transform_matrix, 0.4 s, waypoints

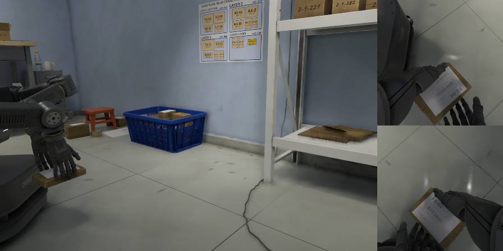R 439 -185 348, -49 62 -61, 57 -31 -77, 24, tips 58 74 73, 26 106 94, 4 114 99, -17 107 95, -38 90 82. L 425 -170 348, 67 -43 -61, 35 -54 76, 23, tips 58 -74 73, 27 -106 94, 5 -113 99, -17 -107 95, -38 -90 83. Base. Camera 857 -1139 673, 4 97 -22, 100 -5 -3
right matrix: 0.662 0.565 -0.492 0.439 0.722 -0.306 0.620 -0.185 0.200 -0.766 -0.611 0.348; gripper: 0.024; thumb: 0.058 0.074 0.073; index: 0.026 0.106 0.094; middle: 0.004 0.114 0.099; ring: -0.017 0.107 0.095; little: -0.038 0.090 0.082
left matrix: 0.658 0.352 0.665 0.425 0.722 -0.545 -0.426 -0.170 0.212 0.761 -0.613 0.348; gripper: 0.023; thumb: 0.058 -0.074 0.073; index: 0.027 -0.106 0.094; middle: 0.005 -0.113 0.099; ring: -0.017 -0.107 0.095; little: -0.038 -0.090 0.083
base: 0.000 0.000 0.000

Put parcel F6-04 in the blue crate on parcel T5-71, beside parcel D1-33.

right matrix: 0.539 0.596 -0.595 0.437 0.817 -0.198 0.541 -0.181 0.205 -0.778 -0.594 0.359; gripper: 0.009; thumb: 0.058 0.073 0.073; index: 0.025 0.101 0.098; middle: 0.004 0.109 0.103; ring: -0.016 0.100 0.100
left matrix: 0.532 0.425 0.732 0.427 0.821 -0.472 -0.323 -0.174 0.208 0.772 -0.600 0.359; gripper: 0.009; thumb: 0.057 -0.073 0.073; index: 0.026 -0.100 0.097; middle: 0.005 -0.108 0.102; ring: -0.016 -0.100 0.099; little: -0.038 -0.090 0.082
